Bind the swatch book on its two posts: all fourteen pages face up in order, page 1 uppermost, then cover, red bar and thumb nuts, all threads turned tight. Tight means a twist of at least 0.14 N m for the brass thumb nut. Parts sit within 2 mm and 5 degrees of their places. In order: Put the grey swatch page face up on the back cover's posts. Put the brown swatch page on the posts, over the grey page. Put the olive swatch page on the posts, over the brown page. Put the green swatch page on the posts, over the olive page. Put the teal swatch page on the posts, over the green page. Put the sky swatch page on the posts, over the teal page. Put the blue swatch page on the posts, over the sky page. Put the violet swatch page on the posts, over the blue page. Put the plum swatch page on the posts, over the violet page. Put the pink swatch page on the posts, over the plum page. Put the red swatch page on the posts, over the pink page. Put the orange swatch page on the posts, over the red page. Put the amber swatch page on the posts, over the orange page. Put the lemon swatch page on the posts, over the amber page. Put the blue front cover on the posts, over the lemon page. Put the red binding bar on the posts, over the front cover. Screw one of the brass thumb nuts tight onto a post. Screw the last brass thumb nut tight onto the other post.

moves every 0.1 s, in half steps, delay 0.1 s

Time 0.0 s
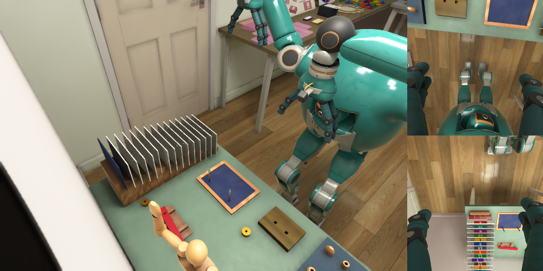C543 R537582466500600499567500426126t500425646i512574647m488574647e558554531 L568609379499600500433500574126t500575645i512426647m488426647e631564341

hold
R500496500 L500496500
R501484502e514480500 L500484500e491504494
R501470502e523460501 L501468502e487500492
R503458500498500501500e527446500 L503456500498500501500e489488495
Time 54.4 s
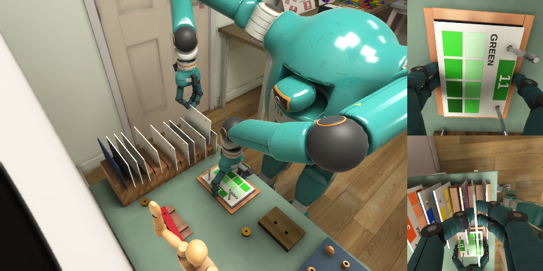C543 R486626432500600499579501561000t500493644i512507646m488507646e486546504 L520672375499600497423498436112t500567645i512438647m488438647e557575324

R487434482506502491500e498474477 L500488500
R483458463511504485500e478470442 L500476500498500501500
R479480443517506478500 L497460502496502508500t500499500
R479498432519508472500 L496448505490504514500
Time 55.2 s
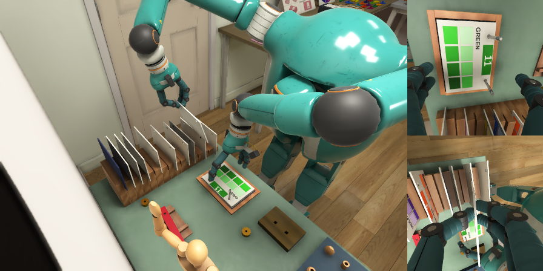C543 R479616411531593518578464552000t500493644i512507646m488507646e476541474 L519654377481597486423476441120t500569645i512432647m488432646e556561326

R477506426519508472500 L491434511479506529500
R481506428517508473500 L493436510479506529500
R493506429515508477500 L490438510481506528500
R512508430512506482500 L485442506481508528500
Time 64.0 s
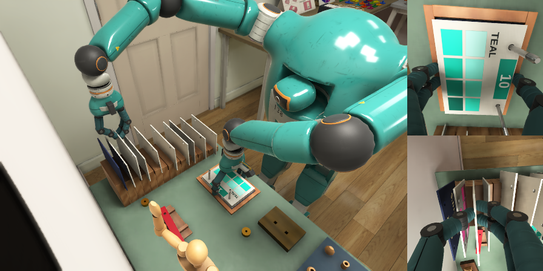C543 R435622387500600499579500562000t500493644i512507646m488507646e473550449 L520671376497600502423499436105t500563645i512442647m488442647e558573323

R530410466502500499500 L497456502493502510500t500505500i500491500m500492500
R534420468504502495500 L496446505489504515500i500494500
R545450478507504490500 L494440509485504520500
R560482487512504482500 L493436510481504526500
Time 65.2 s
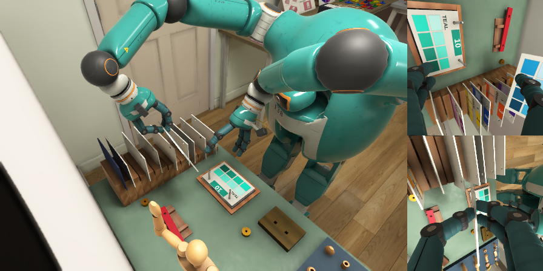C543 R473612379543587524574451546000t500493644i512507646m488507646e478550433 L514634380450582472432442455120t500569645i512432647m488432647e556543337

R550526501514506478500 L457478481480506527500e491494526
R533516501507504485500 L456482480481504526500e492498523
R516508501503502493500 L468490486487504519500
L480494490493502510500
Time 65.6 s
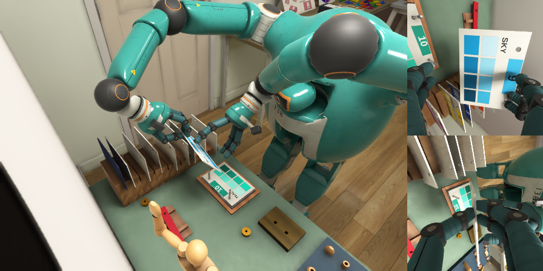C543 R486619380558576530566435536000t500493644i512507646m488507646e477557430 L504628376433563462445423469120t500569645i512432647m488432647e554541344

R500500500 L491498494496500505500
hold
hold
L489510495500502503500t500496500i500504500m500503500
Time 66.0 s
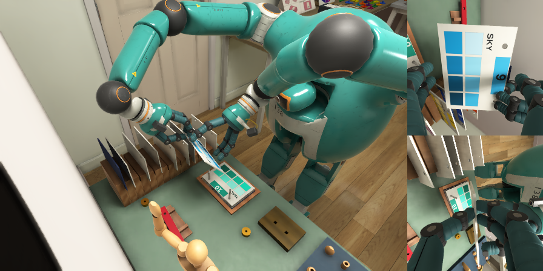C543 R486619380558575530566434536000t500493644i512507646m488507646e477557430 L503627375430560461448420471120t500569645i512432647m488432647e553541344

L480518492499502506500t500495500i500505500m500504500
L485514493i500505500m500504500
L493504497t500497500i500505500m500504500
Lt500498500i500505500m500504500
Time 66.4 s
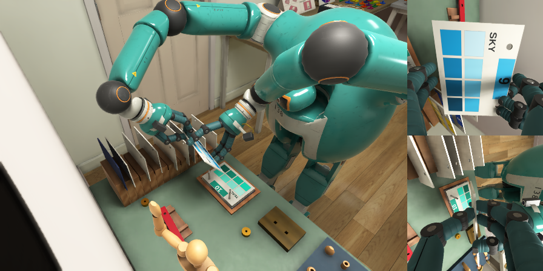C543 R486619380558575530566434536000t500493644i512507646m488507646e477557430 L500630374428558461449419472111t500564645i512437647m488436647e552544344

Lt500498500i500505500m500504500
Lt500497500i500505500m500504500
Lt500497500i500505500m500504500
Lt500498500i500499500m500504500
Rt500523486m500480489 Lt500502500i500499500m500504500
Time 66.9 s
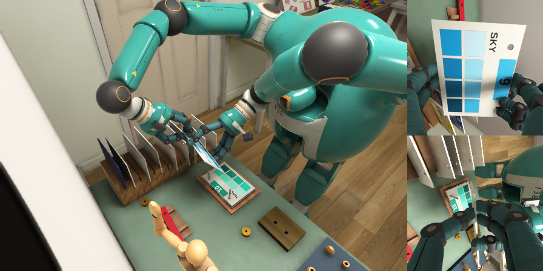C543 R486619380558575530566434536000t500493644i512507646m488507646e477557430 L500630374428558461449419472102t500561645i512442646m488442647e552544344

Lt500498501i500503501m500501500
Lt500494501i500506500m500503500
hold
Li500505500m500504500
Lt500494501i500505501m500505501
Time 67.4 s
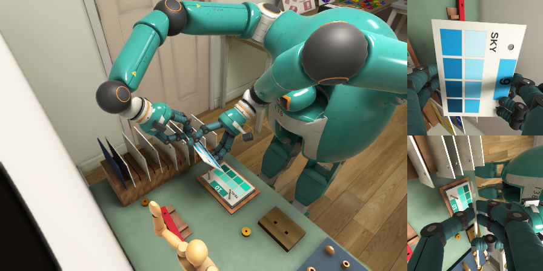C543 R486619380558575530566434536000t500493644i512507646m488507646e477557430 L500630374428558461449419472101t500561646i512443646m488443646e552544344

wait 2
Rt500512494i500490495m500489495
Rt500500501i500499500m500499500
Rt500498500i500501500m500501500
Rt500498500i500503500m500503500
R493494500t500497499i500504500m500504500 L503502498
R486488500 L506506498502500499500
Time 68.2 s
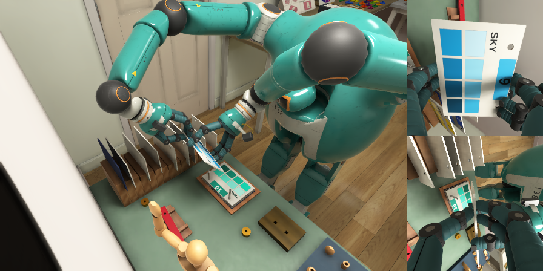C543 R485618380558575530566434536003t500490645i512510646m488510646e477557430 L500630374428558461449419472101t500561646i512443647m488443647e552544344

R477484509496498505500 L513514498506498491500
R471484521494496512500t500498500i500502500m500502500 L520518498510496486500
R472494540488496518500t500498501e489460554 L523522501514496478500e509496479
R475510555483494524500t500498501 L524524503519494472500e513494474
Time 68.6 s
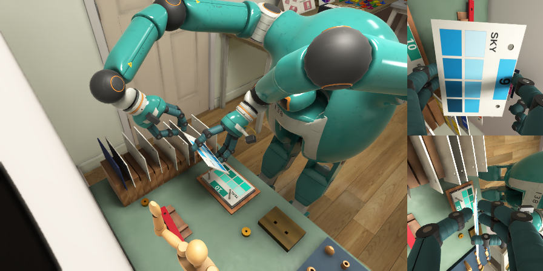C543 R480616384551581528570442541008t500487645i512512646m488512647e476552436 L504634373436568464442426465101t500561646i512443647m488443647e553545340

R476516563479492529500i500501500m500501500 L523522505522492469500e515498470
R476520563480492531500 L525524504521494468500
R478518562480492531500t500499500 L524522503520494469500
R479522564479492529500 L524526503521492468500
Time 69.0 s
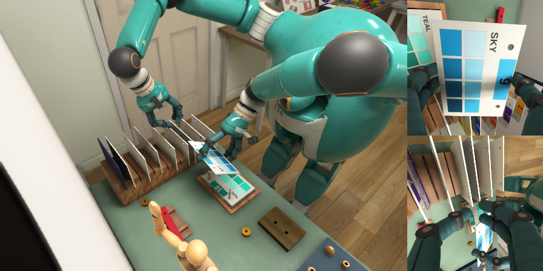C543 R474620398529594517578466552010t500486645i512513646m488513647e474544457 L510639374456585473429448452101t500561646i512443647m488443647e556545334

R478518565479492529500 L522524504522494469500
R479520564481492528500 L522524504521494471500
R483524556484492526500 L524526503520494469500e507520478
R485530545486494522500 L524526503520492469500
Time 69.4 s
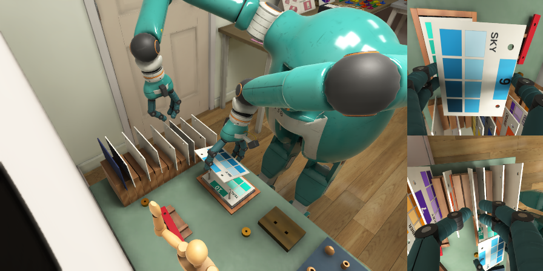C543 R470624410510599505580489559010t500485645i512513646m488513647e476542474 L515645375475596484423471443101t500561646i512443647m488443647e558549329

R489538530490496514500 L521528502519494472500
R496542515495498506500 L518530502517496476500
R499536506 L513536501513496484500
R498524501 L507540500506498491500
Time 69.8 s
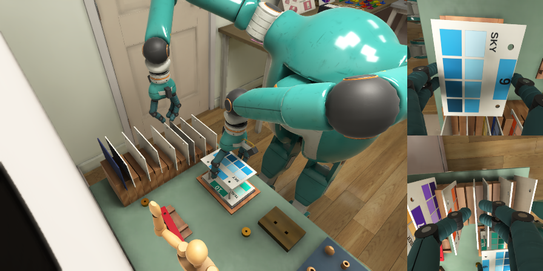C543 R468633415501600499579500562011t500485645i512513646m488513647e477545484 L520651376495600497422494437101t500561646i512443647m488443647e559556324

R500510500 L503534500
L500522500500500500500
L500510500
hold
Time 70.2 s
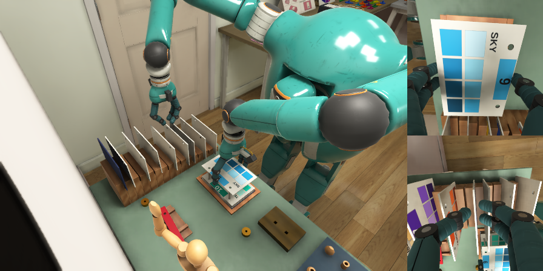C543 R468635415501600499579500562011t500485645i512513646m488513647e477546483 L520658376498600498422497437101t500561646i512443647m488443647e558561324

L500500500
hold
R500502500
R500506500 L500502500
R500510500 L500506500
R500516500e498498487 L500510500
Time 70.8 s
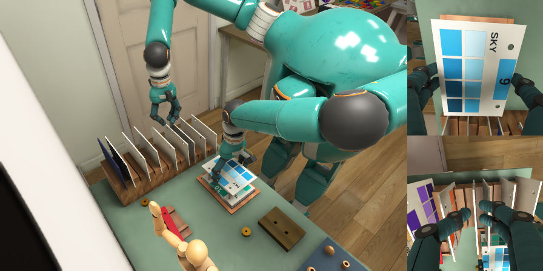C543 R468636415501600499579500562011t500485645i512513646m488513647e476546483 L520658376498600498422497437101t500561646i512443647m488443647e558562324

R502518499e497500490 L500510500501500502500
R502518499 L500512500
R500516500 L500512500
R498512501 L500510500
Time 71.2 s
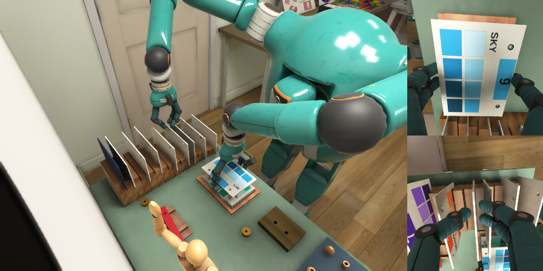C543 R468639415501600499579500561011t500485645i512513646m488513647e476547481 L520661376497600499422497437101t500561646i512443647m488443647e558564324

R500508500 L500506500
hold
hold
hold
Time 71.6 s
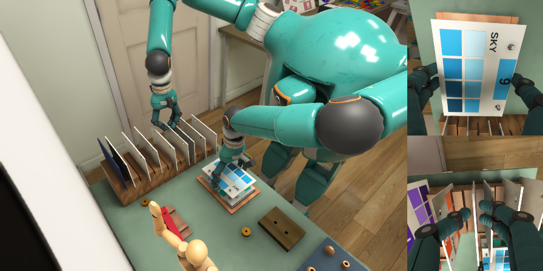C543 R468641415501600499579500561011t500485645i512513646m488513647e475547481 L520662376497600499422497437101t500561646i512443647m488443647e557564324

Rt500505500i500495500m500495500 L500510500
L500522500
Rm500495500 L500534500
Rt500505500i500495500m500495500 L500538500
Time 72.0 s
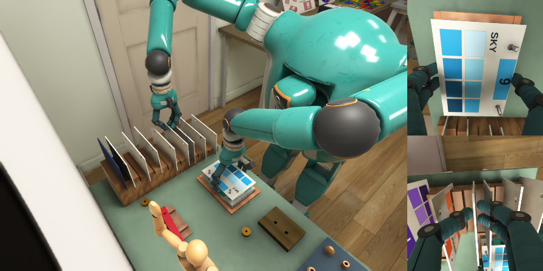C543 R468641415501600499579500562003t500489645i512510647m488510647e475547481 L520665376497600499422497437101t500561646i512443647m488443647e557566324

Rt500505500i500495500m500495500 L500532500e493516507
Rt500504498i500497498m500496498 L500522500
Rt500514492i500490494m500489494
Rt500523485i500483490m500482489
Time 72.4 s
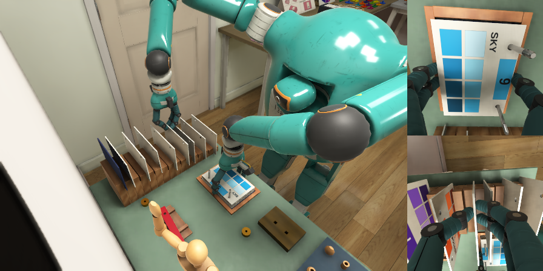C543 R468641415501600499579500562000t500491645i512507646m488507647e475547481 L520671376497600499422497437101t500561646i512443647m488443647e556570326

Rt500525484i500481490m500480489
Rt500524486 L502504499
Rt500523486
hold
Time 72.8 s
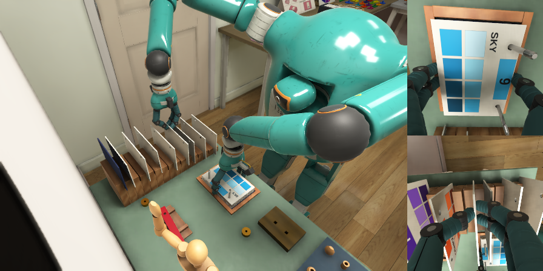C543 R468641415501600499579500562000t500493644i512507645m488507646e475547481 L520671376497600499422497437101t500561646i512443647m488443647e556570326

Lt500496500i500504500m500503500
R500492500 Lt500499500i500501500m500501500
R500482500 Lt500501500i500499500m500499500
R500462497 Lt500502500i500498500m500498500
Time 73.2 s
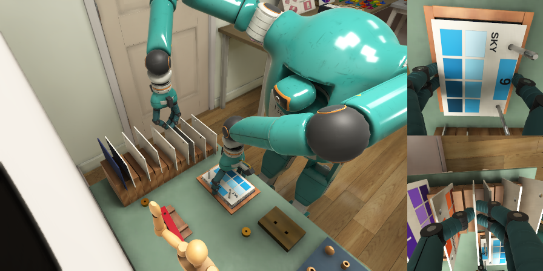C543 R468640415501600499579500562000t500493644i512507645m488507646e476547481 L520671376497600499422497437102t500562645i512443646m488443647e556570326

R503440493 Lt500503500i500496500m500496500
R507418490 Lt500504500i500495500m500495500
R511408485e513464505 L500496500t500506500i500491500m500491500
R512414479505502497500 L498488501
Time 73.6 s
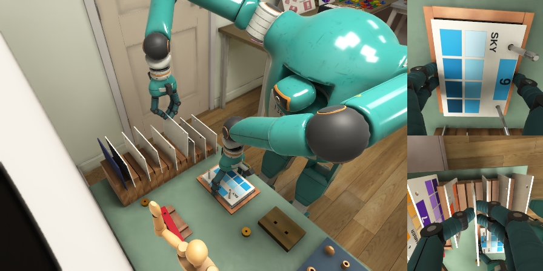C543 R469625414501600499579500562000t500493644i512507645m488507646e478544484 L520671376497600499422497437110t500566645i512438647m488438647e556570326

R511430475507504490500 L498476501498500501500
R508464470513504481500 L498462501495500506500
R503488463517506476500 L495446503490502514500
R502506462521508471500 L493438507486506522500
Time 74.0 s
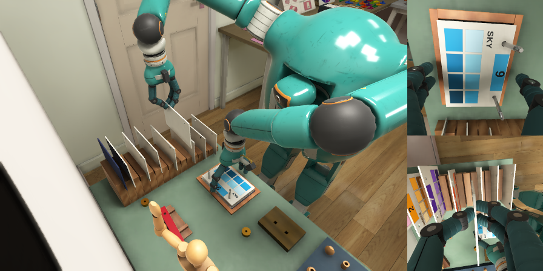C543 R471613408511599506580488559000t500493644i512507645m488507646e478538478 L520664376493600496422492437121t500570645i512432646m488432647e556566326

R502510462520508469500 L493436510481506526500t500499500
R504510460520508469500 L493434510480506527500
R504510460520508469500 L491434511481506528500
R501512460520508469500 L493436510481506528500
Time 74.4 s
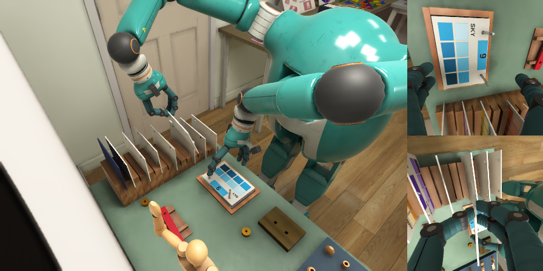C543 R472615400534592519577461550000t500493644i512507645m488507646e475542460 L518650378474595484423469443120t500569645i512432646m488432647e556554330

R502512462521508471500 L493438510478506528500e495448541
R510512459519508472500 L490438510478506528500e495450545
R522512455515506477500 L485442506481506528500e499458540
R542512448510504486500 L475454496481506528500
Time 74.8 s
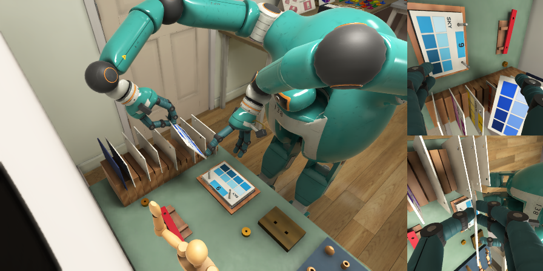C543 R475617390557577530567436538000t500493644i512507645m488507646e475555437 L514634380451582471432443455120t500569645i512432646m488432647e555540340

R556512448505502494500 L466468487478506528500
R549508458e512500469 L460478482480506527500
R532504472e509494481 L457482481483506524500
R515502487e504496492 L467490484488504518500
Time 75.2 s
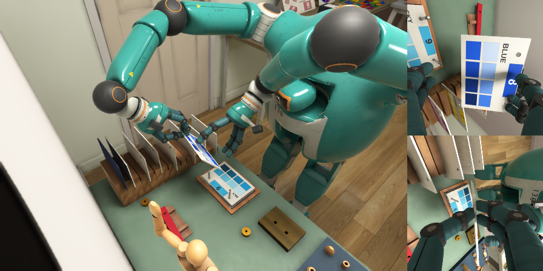C543 R485619380559574531565433536000t500493644i512507645m488507646e478556429 L506628376434566463443424467120t500569645i512432646m488432647e554539345

L477494489492502513500
R500500500
hold
R500500500
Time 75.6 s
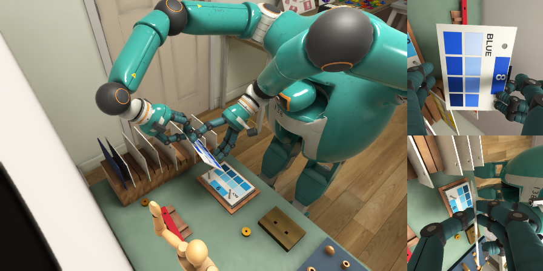C543 R486619380559575531565433536000t500493644i512507645m488507646e478556429 L503627375430560461448420470120t500569645i512432646m488432647e553539346

L500500500
L497502500t500496500i500505500m500504500
L489510495502500499500t500495500m500505500
L484518492504500499500i500505500
R500500500 L487512492t500497500i500505500m500504500
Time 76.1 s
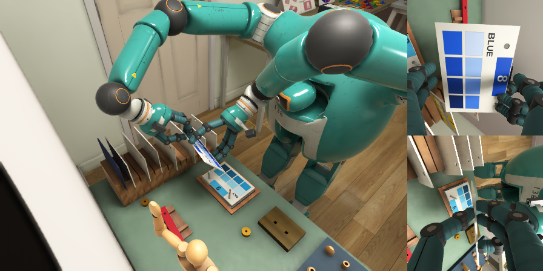C543 R486619380559575531565433536000t500493644i512507645m488507646e478556429 L501629374431561462447421469111t500564645i512437647m488437647e553541345

Lt500498500i500505500m500504500
L500500500t500498500i500505500m500504500
Lt500497500i500505500m500504500
Lt500497500i500505500m500505500
